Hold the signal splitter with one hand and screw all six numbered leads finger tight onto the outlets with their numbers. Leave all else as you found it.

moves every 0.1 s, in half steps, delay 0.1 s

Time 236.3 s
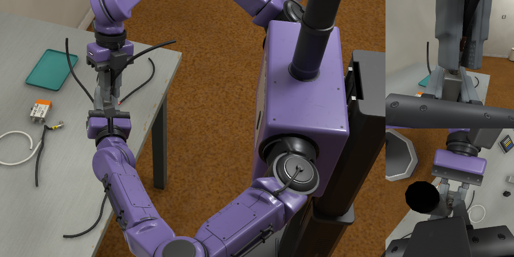C551 R459730457497595469426477437016e511687542 L454738469480500598595526519024e502714343

R504502506534378504500
R504502508534378504500
R502500508532386507500
R502500504522420505500e488508458
R500500502512460503500
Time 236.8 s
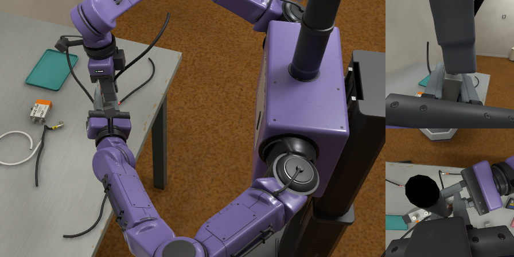C551 R460730458509600497506497400016e505690527 L454738469480500598595526519024e502714343

hold
hold
hold
R502500500500500500500
R502500498500502500484
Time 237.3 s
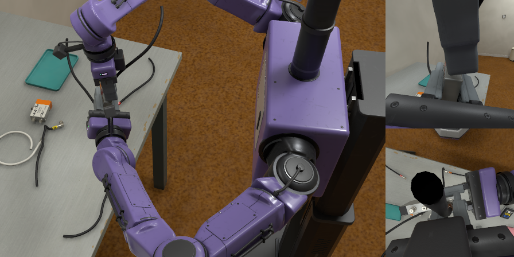C551 R460730459508600501516500401016e504691525 L454738469480500598595526519024e502714343

R502500498492532498500
R500498496480574497500
R500498494472606497500e517492559
R500498494468618495500
R498498494466622496500
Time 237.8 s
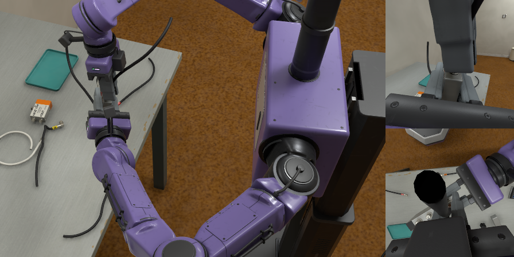C551 R460730458507599486473489404011e505690530 L454738469480500598595526519024e502714344

R498496494466622496500e535482571
R496496494468622495500
R496496496468620495500
R494496496468620493500e548462540
R494496498468620493500
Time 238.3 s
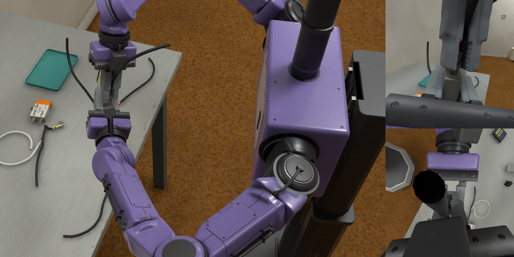C551 R459730456485592464408474470011e513685544 L454738469481500598595526519024e502714344

R494496500468622493500
R494496502468622495500e555426486
R494496502468622495500
R496498504466620496500
R496498506466620494500
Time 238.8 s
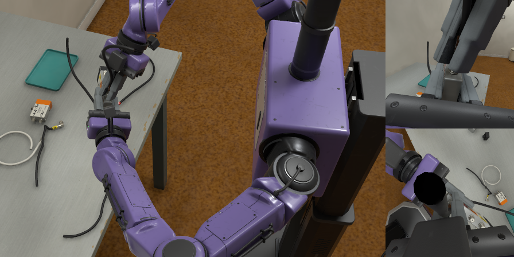C551 R457729457456584469423481560011e525671545 L454738469481499598595526519024e502714344

R498498506468618493500e561424395
R498498506476590495500
hold
R500500502494518498500
hold
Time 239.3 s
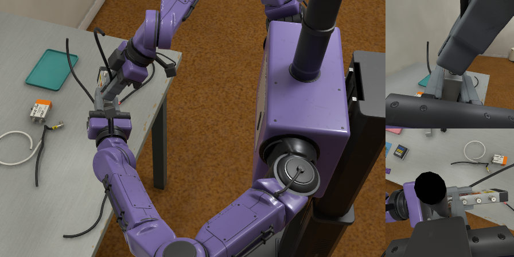C551 R456729457443581488477498597011e536657527 L454738468480500598595526519024e502714343

hold
hold
R502498498502492500510
R504498496512458501505
R504500496522420503500e456550582
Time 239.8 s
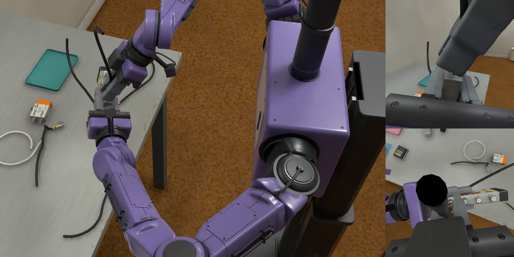C551 R456729457443582487475497597019e537657527 L454738468480500598595526519024e502714343

R502502496530392505500
R502502498532382505500
R504502498532378505500e435594575
R506502496532378505500
R508502496532378505500
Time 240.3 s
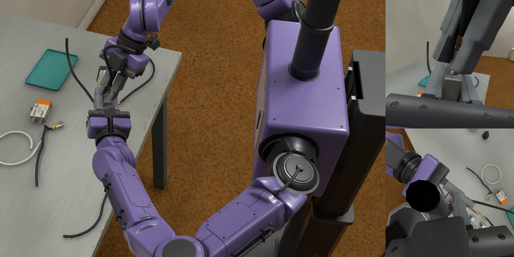C551 R457729457461586466413479545016e525671544 L454738469480500598595526519024e502714343

R508502498532378505500e444568500
R510502500532378505500e445558480
R508502502532378505500e448548464
R508502502532378505500e454534448
R508502504532378507500e459524440
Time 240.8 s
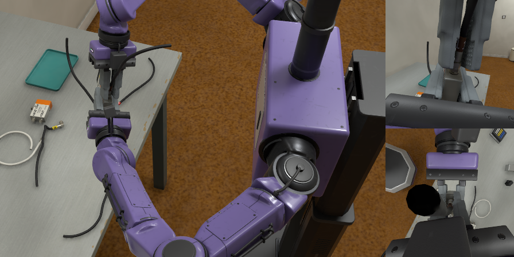C551 R459730457492594466415475453016e513686545 L454738469480500598595526519024e502714343

R506502504532378507500e463518432
R506502506534378506500
R504502506534378506500
R502502506532384505500e481508433
R500500504522420503500
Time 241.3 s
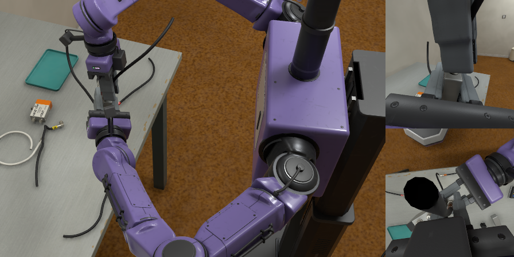C551 R460730458508599491489492401016e506690530 L454738469480500598595526519024e502714343

R500500502512460501500
R500500502504488502500
R502500502502498502500
hold
hold
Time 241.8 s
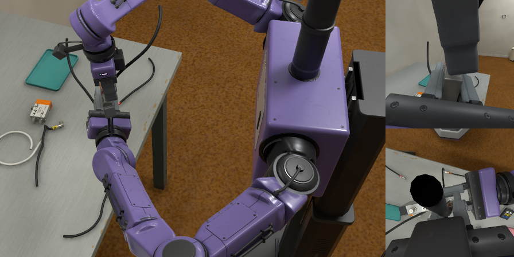C551 R460730458509600501516500401016e504690524 L454738469480500598595526519024e502714343

R500500498490542500484
R500500496478582499500e512496548
R500498496468614497500
R500496496466620496500
R498496494466622496500e531486571
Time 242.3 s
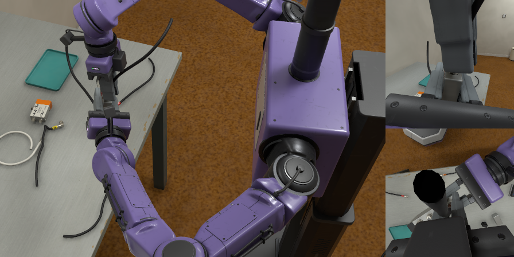C551 R460730458506599485469488406011e506690531 L454738469480500598595526519024e502714344

R496496492466622496500
R496496492466624496500e539478562
R494496496466622496500e544468552
R494496498468622495500
R494496500468620493500e551448520
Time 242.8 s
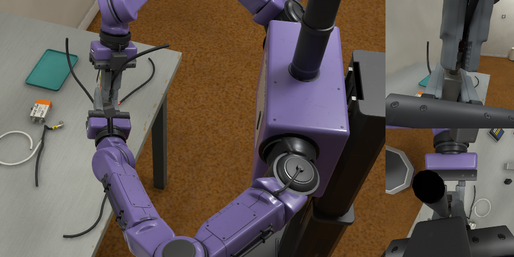C551 R458730456484592463407473473011e513685545 L454738469481500598595526519024e502714344

R494496500466620494500
R494496502466620496500
R494496504466622496500e560416455
R496496506468622495500
R496498506466622494500
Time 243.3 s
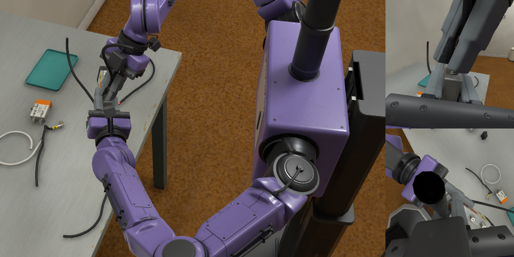C551 R457729457452583472431484571011e528667541 L454738469481500598595526519024e502714344

R498498506468614495500e557426397
R498498506478582497500
hold
hold
R500500504498502498500
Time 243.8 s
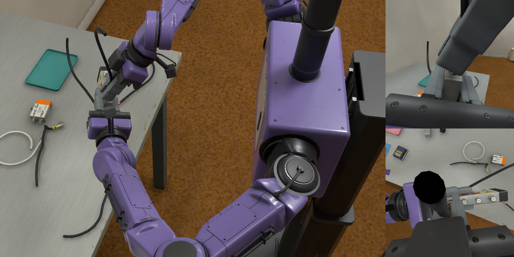C551 R456729457443581489477497597011e536657527 L454738468480500598595526519024e502714344

hold
hold
hold
R504500496512460501510
R504500494522418503505
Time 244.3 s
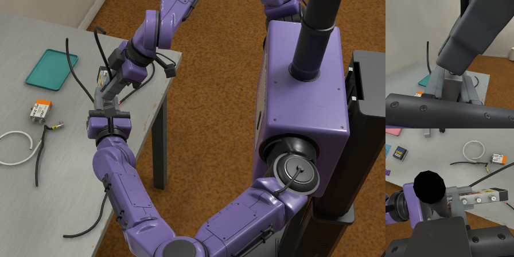C551 R456729458443581488477497597013e536657527 L454738469480500598595526519024e502714344

R504500496530388503500e439576605
R502502500532380505500
R504502498532378505500
R506502496534378504500e438590549
R508502496534378504500
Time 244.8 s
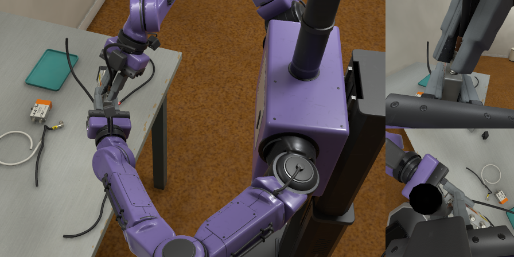C551 R457729457461585466414478546016e525671544 L454738469480500598595526519024e502714343

R508502498532378505500
R508502500532378505500e449556480
R508502502532378505500e450546464
R508502502532378505500e454536450
R508502504534378504500e457526440
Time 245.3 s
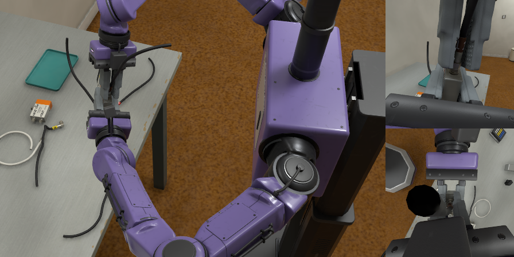C551 R459730457491594466415475453016e513686545 L454738469480500598595526519024e502714343

R506502504534378504500
R506502506534378506500
R504502506534378506500
R502502508532384505500e481510435
R500500504522420503500
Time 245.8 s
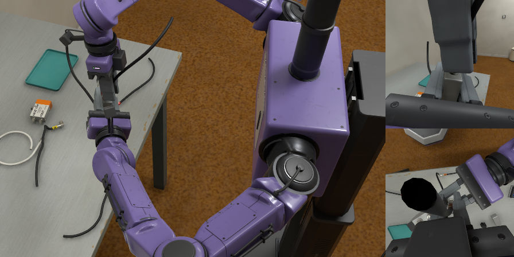C551 R460730458508599492489493401016e506690530 L454738469480500598595526519024e502714343

R500500502512460501500
hold
R502500502502498502500
hold
hold
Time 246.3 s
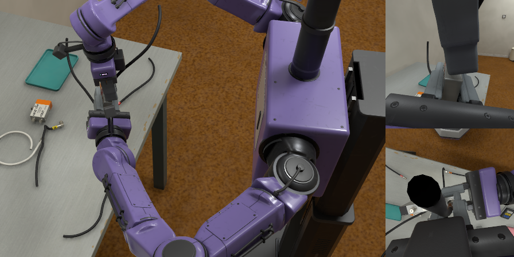C551 R460730459508600502516500401016e504691524 L454738469480500598595526519024e502714343

R502500496488540499484
R500498496478578497500
R500498496470608497500e517494563
R498496496468614495500
R498498494468616495500
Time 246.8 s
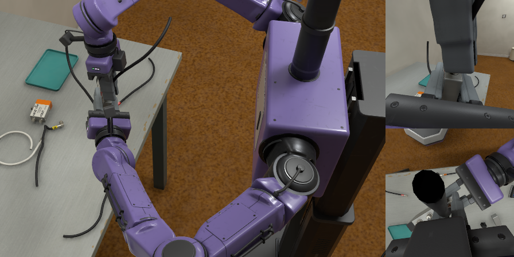C551 R460730458507599486471488405011e506690530 L454738469480500598595526519024e502714344

R496496494468616495500e533484567
R496496494468618495500
R496496496468616495500
R496496498468616495500e546464542
R494496500468616495500
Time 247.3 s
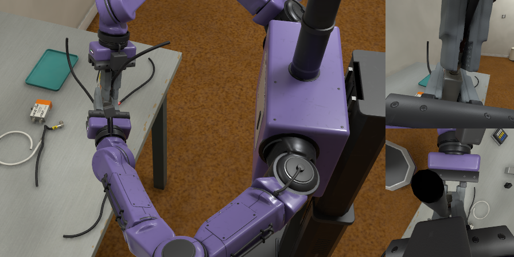C551 R459730456486592464409474467011e513686544 L454738469481500598595526519024e502714344

R494496500468616493500
R494496500470608493500e550438494
R498496502480576495500
R500498502490540498500
hold
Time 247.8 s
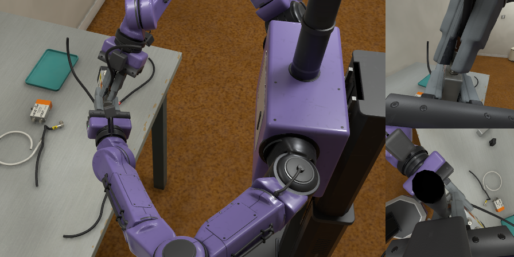C551 R457729456461585465412478543011e523675547 L454738469481500598595526519024e502714344

hold
hold
hold
R502498500496516498500
R500498500492532498500
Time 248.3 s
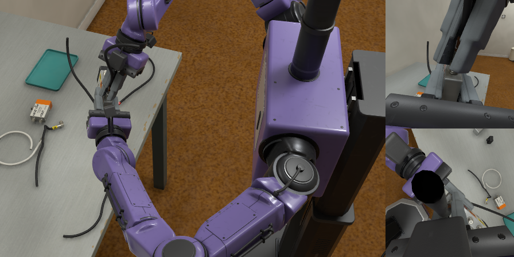C551 R457729457460585465414478546011e524673546 L454738469481500598595526519024e502714344

R500498502490542498500e519470479
R500498502488546497500
R500498502488546497500
R498498504488548497500
R500498504488548499500
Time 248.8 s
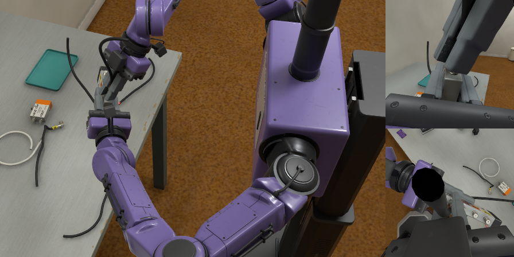C551 R457729457452583472432484571011e528668542 L454738469481500598595526518024e502713344

R500498502488546499500
R500498502490536498500e517476471
R500498502492526498500
R500500502494518498500
R500500502496516498500
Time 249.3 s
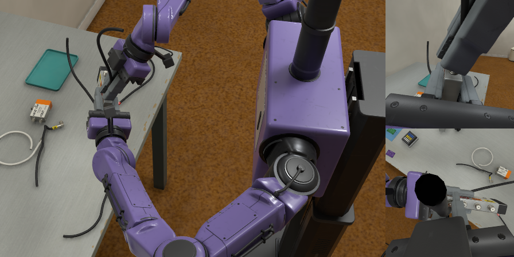C551 R457729457446582480454491589012e532661535 L454738469481500598595526519024e502713344

R500500502496516498500
R502498500496518500500
R502498500492526498500
R500498502490534498500
R500498502492528498500
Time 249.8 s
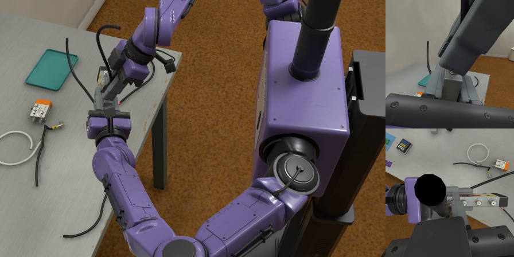C551 R456729458444582485468495595012e535658531 L454738469481500598595526519024e502714344

hold
hold
hold
hold
hold
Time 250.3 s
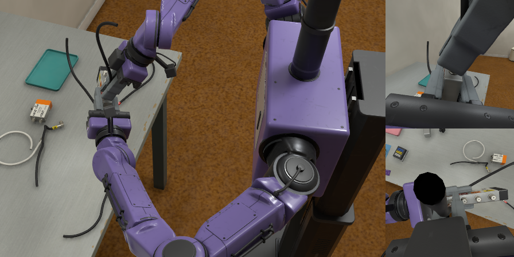C551 R456729458443581489478498597011e537657527 L454738469480500598595526519024e502714343

R502500496512458501510e474528549
R504500494522416503504
R504502496530388505500
R502502500532380505500e436588595
R504502498532378505500
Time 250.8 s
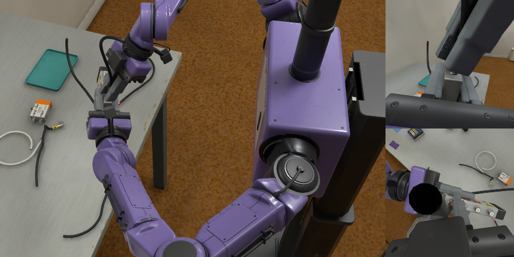C551 R457729457451583474436485575015e531664538 L454738469480500598595526519024e502714343

R506502496532378505500
R508502496532378507500e443580523
R508502498532378507500e446570500
R510502500534378504500e447558480
R508502502534378504500e450544460
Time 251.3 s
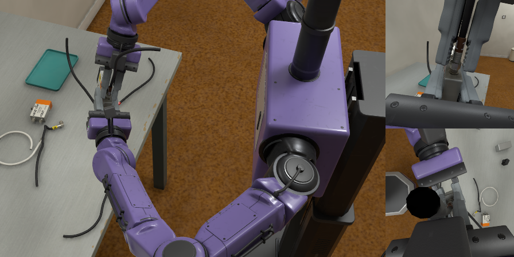C551 R458730456479590462404473490015e518682548 L454738469480500598595526519024e502714343

R508502502534378504500e454532448
R508502502532378505500e459524440
R506502504532378507500e465518435
R506502506532378507500
R504502508534378506500
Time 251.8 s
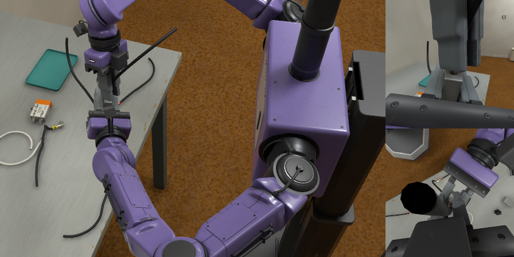C551 R460730457504598479454483413015e508689537 L454738469480500598595526519024e502714343

R502502508532386507500e479508433
R500500504524420505500
hold
R500500502504488502500
hold
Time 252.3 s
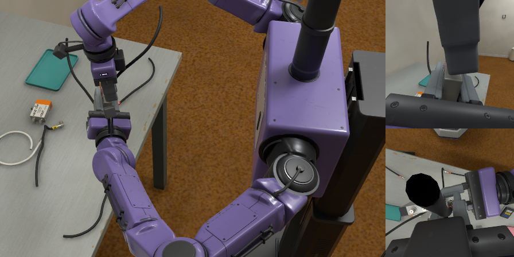C551 R460730458508600501516500401015e504691525 L454738468480500598595526519024e502714343

R502500502
hold
hold
R500500498498516498485
R500498498494532498500
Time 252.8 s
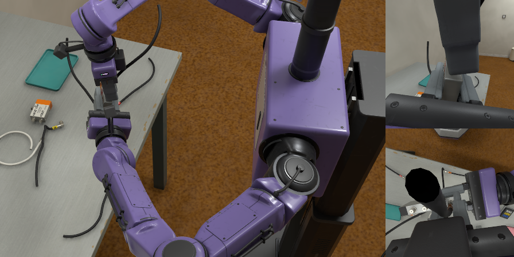C551 R460730458508600501516500401013e504691525 L454738469480500598595526519024e502714343

R500498498490542498500
R502498498488546499500
R502498498486546499500
R500498498486546499500e505502530
R500498498486546499500
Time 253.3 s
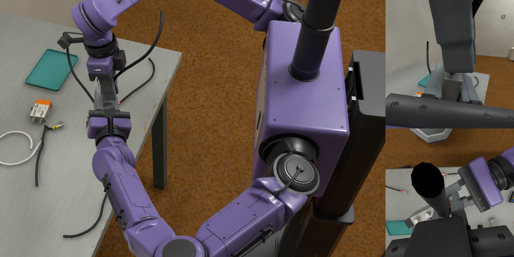C551 R460730458508599490484492402011e505689529 L454738469481500598595526518024e502713344

R500500500502496500500 L500500500500500500500
hold
hold
hold
hold
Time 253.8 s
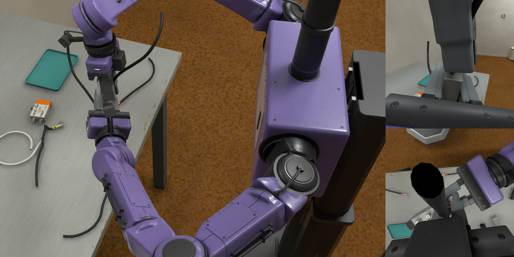C551 R460730458508599490483492402011e505690529 L454738469481500598595526518024e502713344

hold
R502498502 L502498502
R502498500496506500500
R502498500494512500500
R500498500494512500500
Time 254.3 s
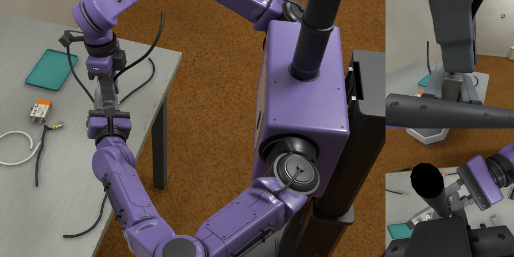C551 R460730458508599489481491402011e505690530 L454738469481500598595526518024e502713344

hold
hold
hold
hold
hold
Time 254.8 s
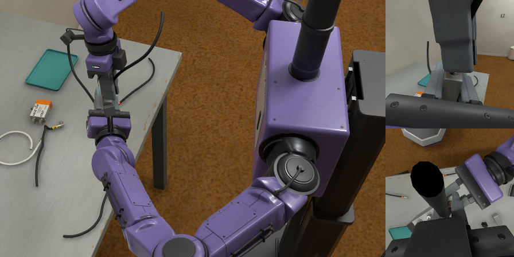C551 R460730458508599487478489403011e506690531 L454738469481501598595526518024e501713344

R500498502500502500510
R500498502500502500505
hold
hold
hold
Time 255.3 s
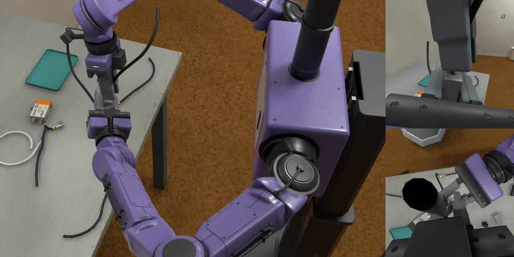C551 R460730458508599487477489403016e506690531 L454738469481500598595526518024e502713344

R502500500
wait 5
R498498500
R494494500
R488488503
R484480505
R480470509
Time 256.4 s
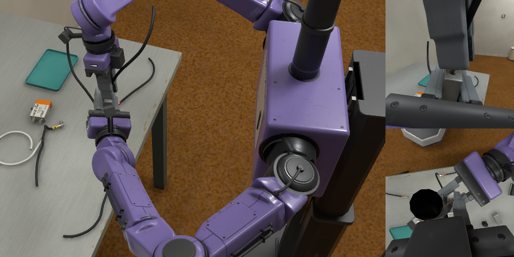C551 R458728458508599487477489403016e506689530 L454738469481500598595526518024e502713344

R472460511500500504500
R465452516502502506500
R455452526502512510500
R450460538504526510500
R460478554504552506500
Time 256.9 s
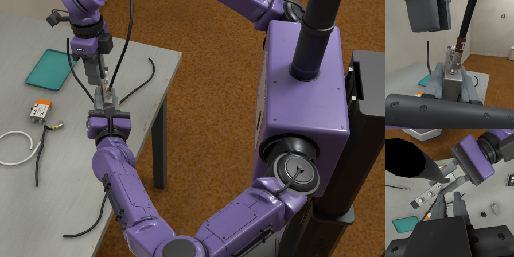C551 R451720462504599488473489404016e506686526 L454738469481500598595526518024e502713344

R477500567504576500500e515484533 L500498496
R493516578504598494500e524482555 L497498480
R504528586504608490500e531482563 L496500462
R510530588502614490500e537478562 L493500442
R512532586501616488500e539478556 L491500430
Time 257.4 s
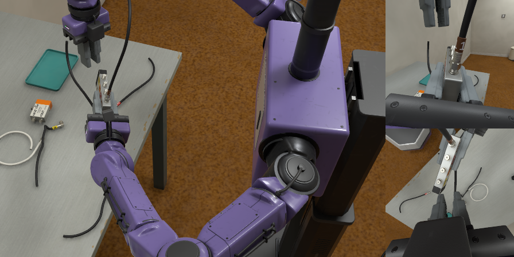C551 R447721478499600490421493439016e511682534 L453738465481500598595526518024e503712342

R512532586501616488500e540478550 L491498438
R512534586501616488500e540480546 L494498454
R510538584502616490500e538482540
R507546576502616490500e533484531 L500500492
R505558562502616490500e525486519
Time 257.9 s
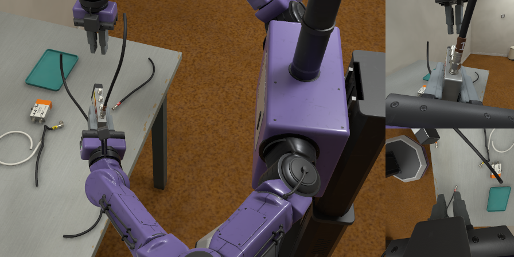C551 R449729496499600492403501523016e519678545 L452738454481500598595526518024e510710337

R502570546502616490500e516488507
R500580536504616492500e508492500 L500498498
R499584530504616492500
R499586528502616494500
R497586528502616494500
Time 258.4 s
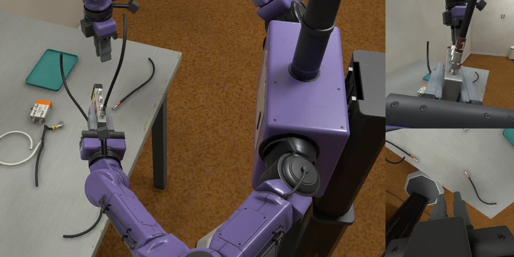C551 R449748506500600494465505594016e523675547 L452738454481500598595526518024e510710337

R499588530502616494500e491496478
R499588532502616494500e487498477
R501586532502616496500e487500477
R504584534502616496500
R506584536502616496500
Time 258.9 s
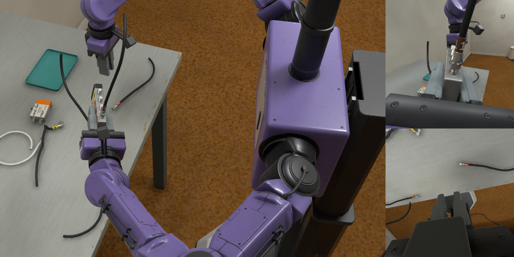C551 R449765512500600496543504590016e521674542 L452738454481500598595526518024e510710337

R506584538502616496500
R506584538502616498500e474510465
R506582538502616498500e472516465
R506584534502616498500e468522463
R503584528502616498500e466530457
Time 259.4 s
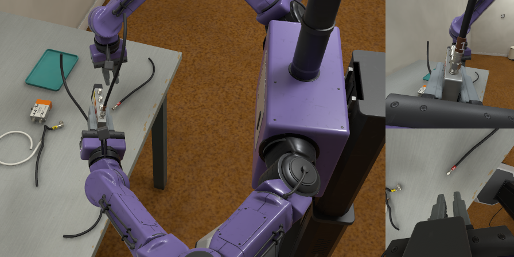C551 R450784520500600497597501524016e515676534 L452738454481500598595526518024e510710337

R503584518504612500500e464534454
R500580510504604500500
R500564504502582500500
R500546502502558500500
R500524500500532502500
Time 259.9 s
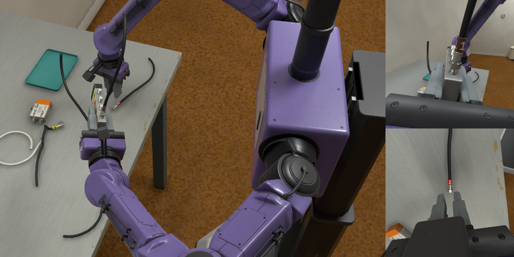C551 R450801523500600499586500449016e508684525 L452738454481500598595526518024e510710337

hold
hold
hold
hold
R502518500502500498500
R504536500
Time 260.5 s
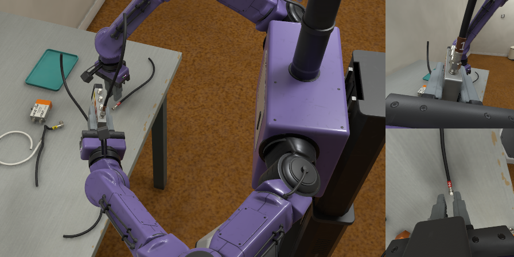C551 R450803523499600499581500441016e507685523 L452738454481500598595526518024e510710337

R506554500502500498500
R504556500
R504550500
R502536502
R500518502
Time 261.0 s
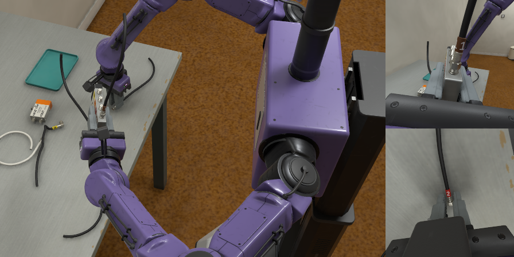C551 R451813523501600500581500441016e503692522 L452738454481500598595526518024e510710337

hold
R500502500
hold
hold
R500500500500500500484 L500500500502500498500
L500500502502500492500
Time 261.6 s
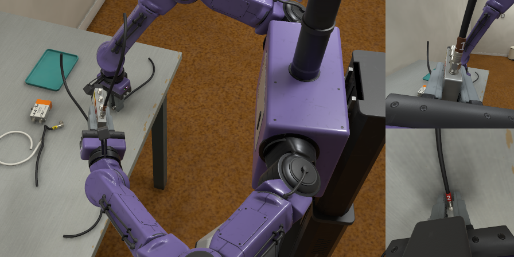C551 R451815524500600501581500441011e502694522 L452738454481500598595526518024e510710337

L500498506505498480500
R500496500 L500498510506498466500
R502486500 L503498516512498447500
R502470500 L505498520513500435500
R502444500 L505498522515500427500
